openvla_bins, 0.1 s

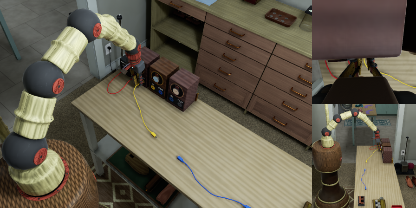R -97 -124 1510, 6 55 83, 77 51 -40, 13. Base. Camera 1127, 4 -65 -76

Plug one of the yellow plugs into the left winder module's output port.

130 125 130 130 129 127 1 128 128 128
